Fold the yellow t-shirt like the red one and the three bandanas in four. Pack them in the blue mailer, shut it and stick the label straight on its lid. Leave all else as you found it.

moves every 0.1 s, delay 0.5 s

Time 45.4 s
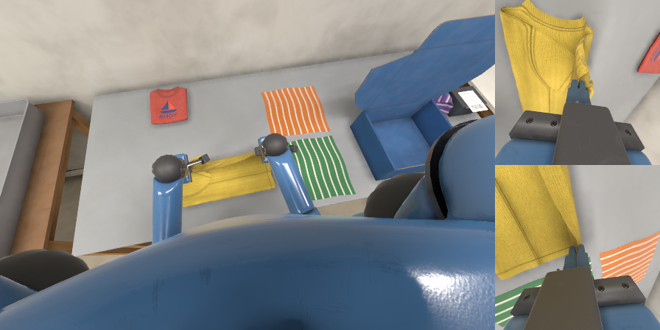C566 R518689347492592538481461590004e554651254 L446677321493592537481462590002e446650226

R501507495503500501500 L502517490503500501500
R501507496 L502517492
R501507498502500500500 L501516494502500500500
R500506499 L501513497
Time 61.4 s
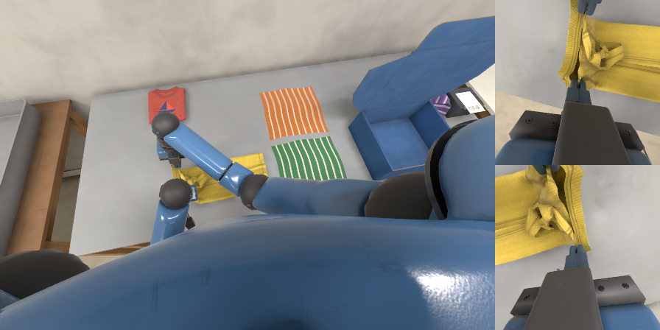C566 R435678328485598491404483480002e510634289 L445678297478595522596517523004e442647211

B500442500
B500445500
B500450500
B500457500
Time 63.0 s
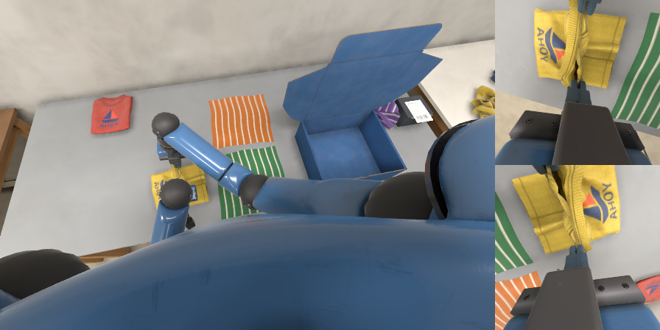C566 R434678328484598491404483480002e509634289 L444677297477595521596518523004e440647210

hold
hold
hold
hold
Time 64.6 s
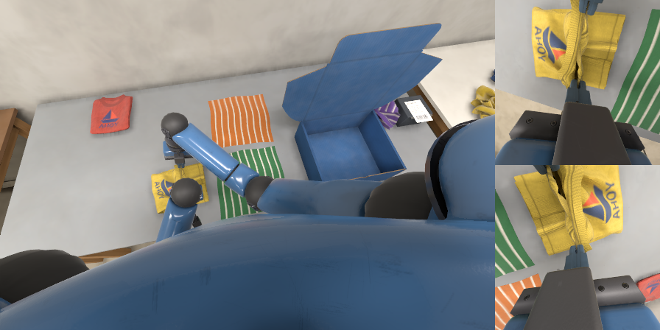C566 R437680329478597489405477480002e513637288 L447680297471594520594524523004e438648214

R507510502497500506500 L507511502498499506500
R506510502498500507500 L506511502498499507500
R506510503498500507500 L505510501498499507500
R505509502498500506500 L505509501498499505500
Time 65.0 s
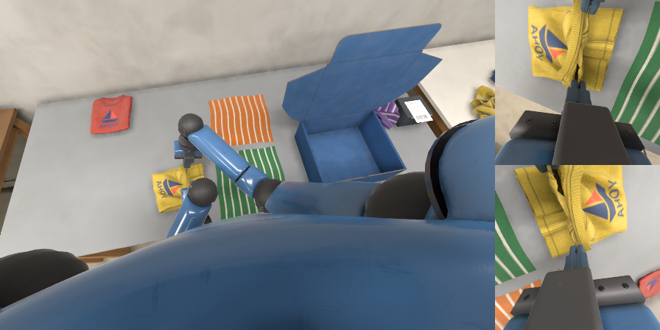C566 R441684330469594485408466481002e519640287 L451684299462591518591533524004e437649219

R504508501498500505500 L504507501498499505500
R502506500498500503500 L503505501
R501504500499500502500 L501503500500500502500
L500502500500500501500
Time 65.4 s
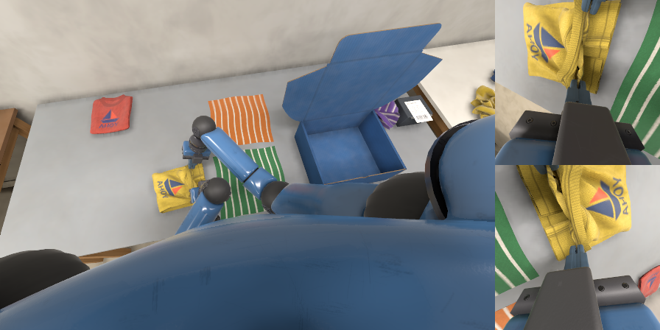C566 R444689331460590481411457484002e524642286 L454689299453587515587543524004e438650224

hold
hold
hold
hold
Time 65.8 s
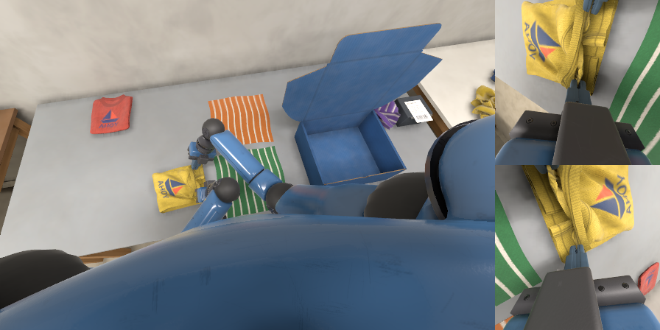C566 R446693332453586478415450485002e527643286 L455692300447584512583550524004e440650228

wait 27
R500500500500500500524 L500500499500500500522
R500499500 L500499499
R500498500 L500498500
R500497500 L500497500
R500497500 L500497500
R501497500 L500498500
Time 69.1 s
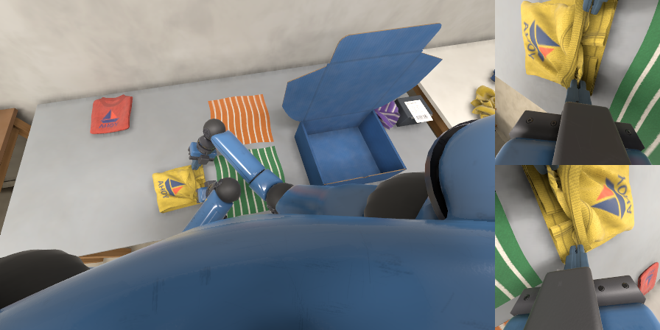C566 R446693332453585478415449485002e527643285 L456693300446583512583550524004e440650229

R502497500 L502497501
R504495501501500498500 L509494502503501496500
R508491502503500495500 L515492503507502492500
R514488503504500494500 L513488502508503490500
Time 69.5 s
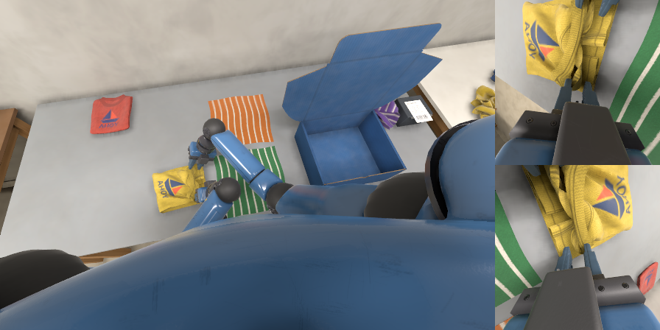C566 R446692332453585478415449485026e527643286 L456692300446583512583550524024e440650229

R520487503504501493500 L509486502506503490500
R526489504504501492500 L505487501504502490500
R531492505504500492500 L501490501502502490500
R533494505504500493500 L500492500500501491500
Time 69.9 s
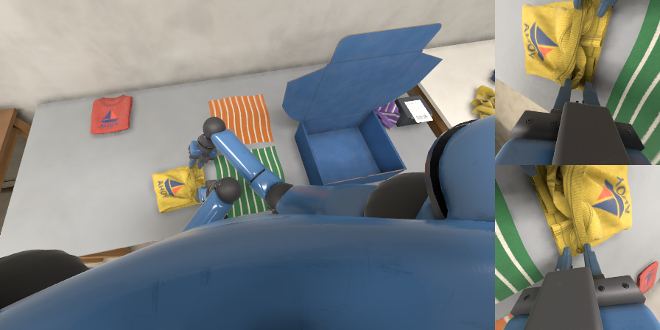C566 R447690332455587479414451484026e528643285 L458690301450585516585546525026e440650229

R533494505503500494500 L500493500500501493500
R533495503503500495500 L500494500500501494500
R533496503503500495500 L499494500500501494500
R533497502503500494500 L499494500500501494500
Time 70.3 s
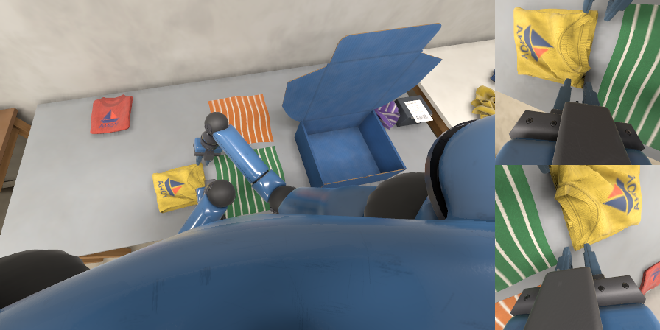C566 R457685334464592486409462483026e530645284 L462685301464590524592530525026e437650225

R534496501503500494500 L500494500500501493500
R534497499503501493500 L500494501500501492500
R531498498503501493500 L501495501500501492500
R519499498502500496500 L501497501
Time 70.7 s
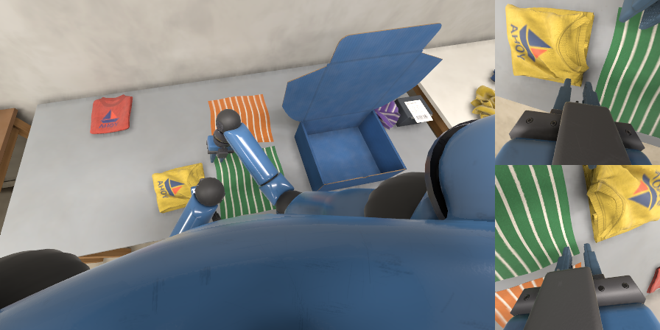C566 R472683336472596491406471481026e535647281 L461682301474593525595520523026e437649221

L500499500
R500500500500500499500
hold
R500500500500500500514 L500500501500500500514
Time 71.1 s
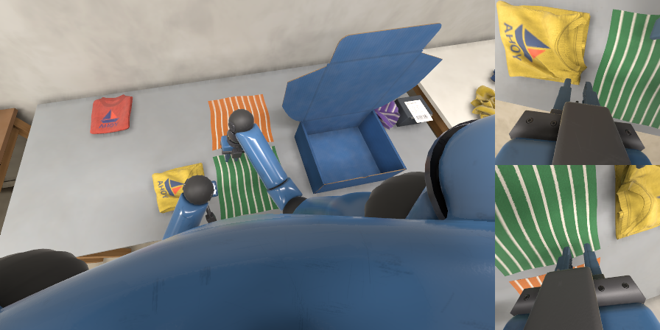C566 R485681336480598495404479481026e540648276 L461679302484596525597510522026e437649219

R503500498 L500499502
R506500495501500499500 L500498504499500499500
R511500490 L500498508498500499500
R516500485501500498500 L499498512498500499500
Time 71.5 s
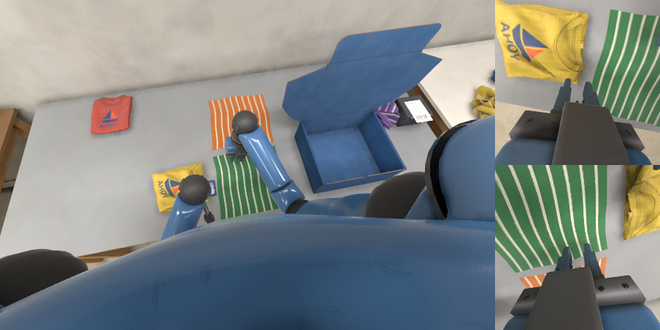C566 R490681336484599497403483480026e541649275 L461679302488596525598507521026e438649218

R521500481501501497500 L500497516497500498500
R524501478502501497500 L502496518496500497500
R524501477502500497500 L504496520496501497500
R523501477502500497500 L505497521496500498500
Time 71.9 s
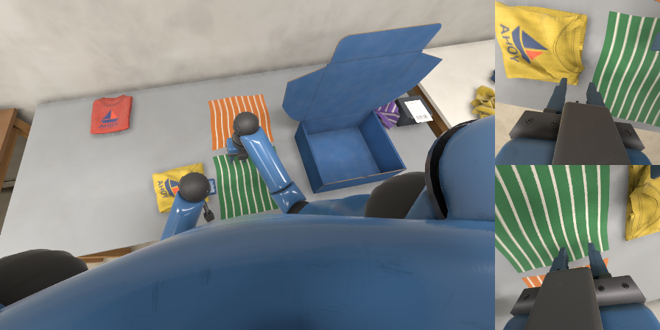C566 R492681334485599497403484480040e542649273 L462678303489596524598506521040e439649219

R521502476502501496500 L506498523496500498500
R519502475502501496500 L509498524496500497500
R516502474501500496500 L511499526495500497500
R512502473501500496500 L513501528495500497500
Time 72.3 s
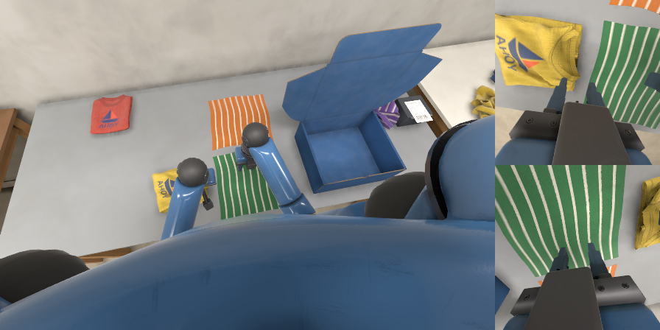C566 R501681326488599500403488481040e548651264 L462677310492598519598504520040e443650228

R507503475500500497500 L516502527496500498500
R503503478 L518502525497501499500
R499504480498500499500 L520503524498501499500
R497504481 L521504524498500499500
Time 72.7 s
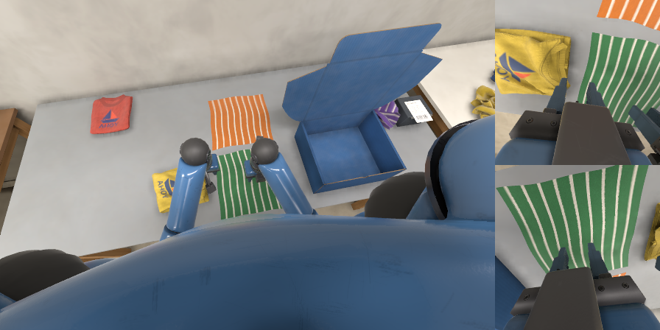C566 R510682315494600503402494481040e556651252 L465676321496599513598501520040e447651241

R497504482498500499500 L522505523497500499500
R497504483 L522505522497501499500
R496505485499500499500 L523507520498501499500
R496505486498500498500 L525508518498501499500
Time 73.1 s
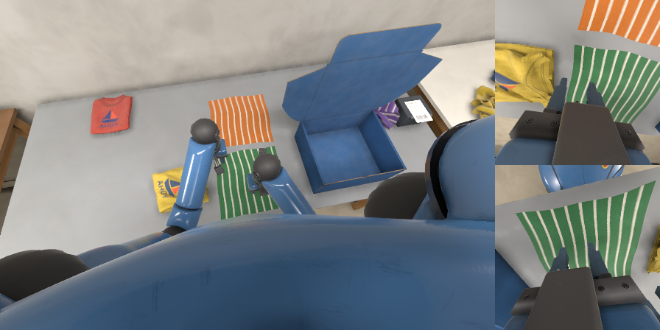C566 R513683304497600503402498481040e563649245 L472677333499600506598500519040e452649256

R496506488 L525511516
R495506490 L524513514
R496506492 L522514511500500500500
R497505495 L518513508
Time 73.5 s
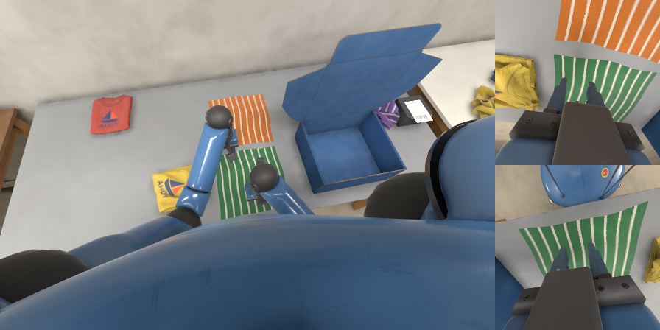C566 R511685296499600502402499481040e568648243 L482680343500600502598500519040e457645268

R498504497 L511511505
R498503498 L506508503
hold
L501500500
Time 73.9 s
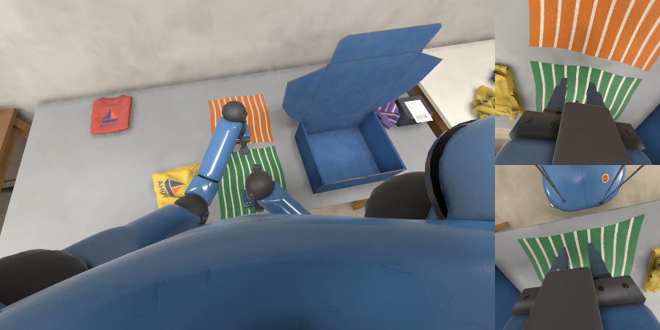C566 R509688291501600500402501481040e570648244 L493685349500600500598500518040e462641276

hold
hold
R500501500 L500501500
R500504500 L500504500
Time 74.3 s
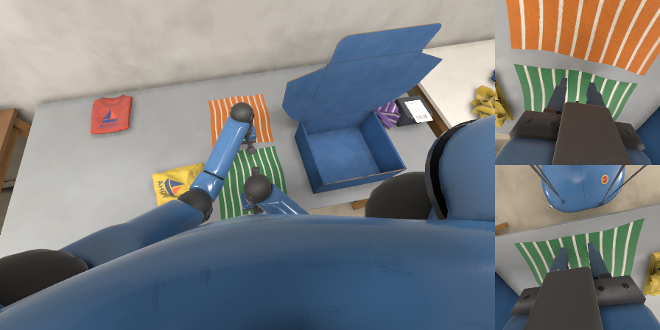C566 R509690290501600500402501481040e571648244 L497690352500600500598500518040e465638279

R500508499 L500508500
R500511498 L500511500
R501513498 L500513500
R501512499 L500512500
R500509499 L500509500
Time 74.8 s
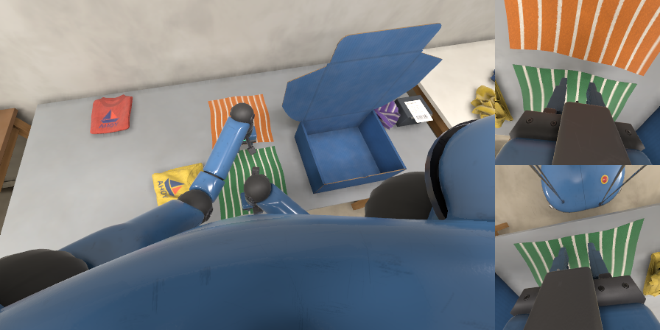C566 R509690290500600500402500481040e571648244 L498690352500600500598500518040e465639279

R499505499 L500505500
L500502500
R500501500
hold
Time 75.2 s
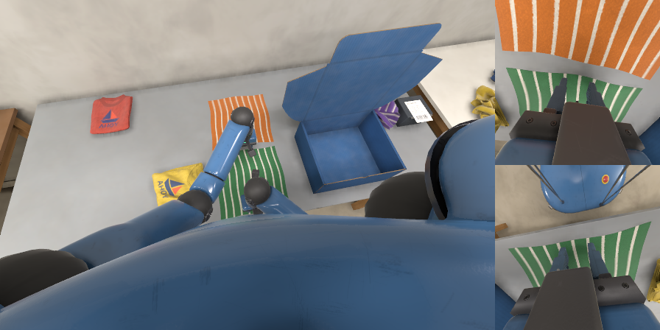C566 R509695290501600500402501481040e572647244 L498695352500600500598500518040e465639279

hold
hold
R500500500 L500501500
R500501500 L500503500
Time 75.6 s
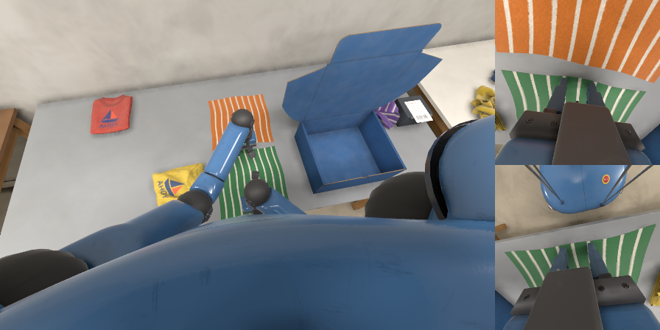C566 R509697290501600500402500481040e573647243 L498697352500600500598500518040e465639279

R500502500 L500503500
R500503500 L500502500
R500503500 L500502500
hold
hold
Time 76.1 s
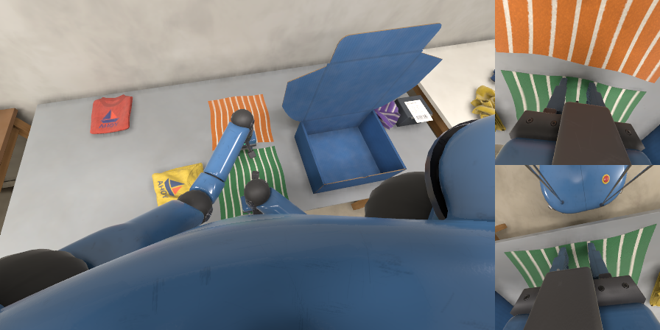C566 R509698290500600500402500481040e573647243 L498698352500600500598500518040e465639279

L500503500
hold
hold
R500502500500500500497 L500502500500500500497
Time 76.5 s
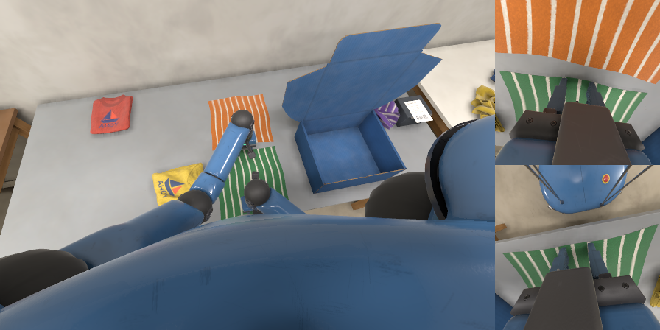C566 R509698290500600500402500481040e573647243 L498699352500600500598500518040e465639279

L500502499500500500496
L500503499500500499508
R500502500500500500508
R500501500
R500501500500500500497 L500503500499500500497
hold
R501502500
R501502500500500499508 L499503499500500500497
R500502500500500499497
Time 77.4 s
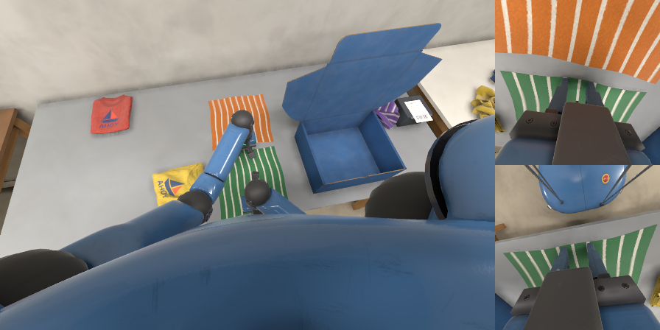C566 R509698290500600500402500481037e573647243 L498698352500600501598499518036e465639279

L500503500500500500497
hold
L500504499500500500497
R501502500500500500497
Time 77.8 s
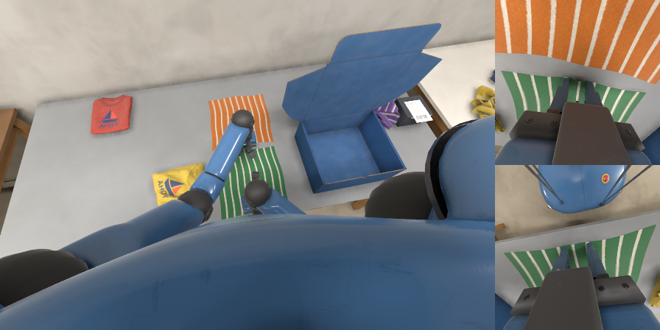C566 R509698290500600500402500481034e573647243 L498699352500600500598500518033e465638279

L499503499499500500497
R501502500500500500497
L500504500500500500497
R501502500500500499497
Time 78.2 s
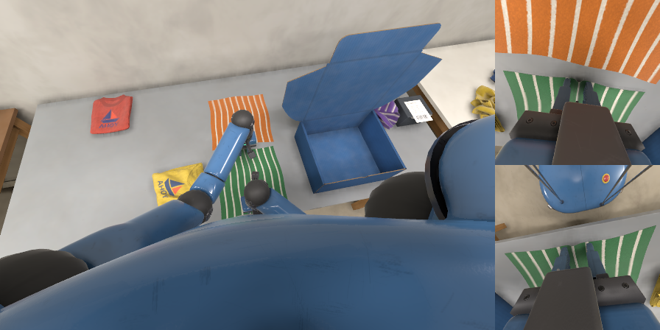C566 R508698290500600500402500481031e573647244 L498699352500600500598500518027e465639279

L500503499500500500497
R500502500499500500497
L500503500499500500497
R501502500500500500497
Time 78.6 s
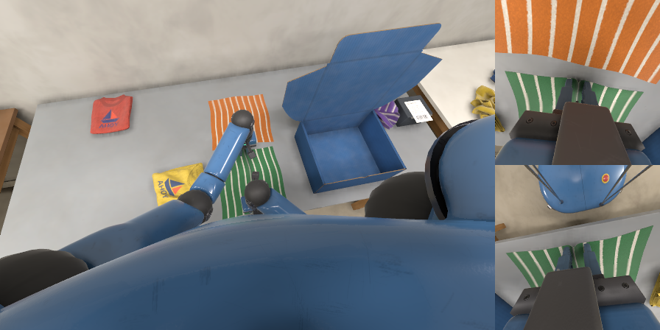C566 R509698290500600500402500481025e573647243 L498699352500600500598500518022e465639279

L499504500500500500497
R501502500500500499497 L499503500
L499503499500500500497
R500502500500500500497
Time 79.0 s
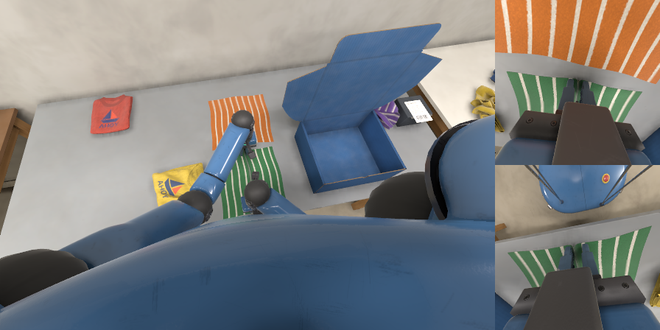C566 R509698290500600500402500481020e573647244 L498699352500600501598500518016e465639279

R500503500 L500504500499500500497
R501503500500500500497
hold
R500502500500500500497 L499503500
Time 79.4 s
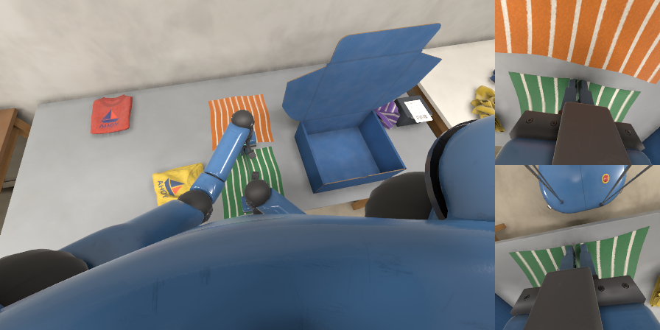C566 R509698290500600500402500481014e573647244 L498699352500600500598500518010e465639279

hold
R500503500 L499504499500500500508
hold
hold
